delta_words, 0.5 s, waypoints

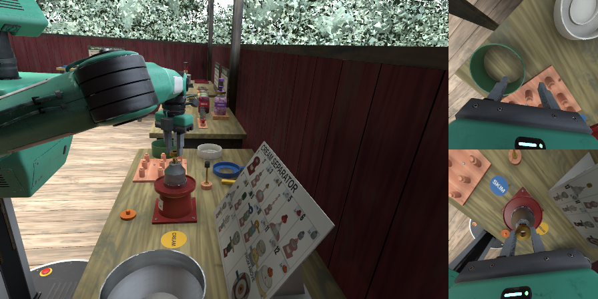R -140 319 781, 1 100 -1, 89 -1 -45, 31. L -240 459 1239, 0 100 0, 75 0 -66, 67. Base. Camera 537, 2 37 93, 100 -6 0

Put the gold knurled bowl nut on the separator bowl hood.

R down 1 away 1 tipaway 0 close 31 L right 0 tipaway 0 B500500500
